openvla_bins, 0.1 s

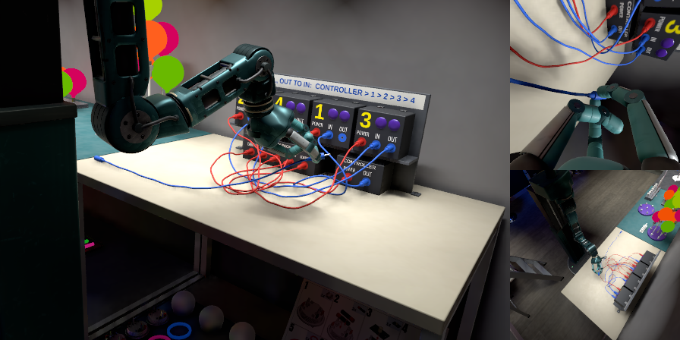R 121 -28 940, 75 55 37, 66 -65 -37, 21, tips 0 30 107, 11 6 150, -12 7 150. Base. Camera 367, 8 -95 -29

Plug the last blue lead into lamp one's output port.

131 123 135 125 116 121 35 128 128 128 128 128 128 128 128 128 128 128 128
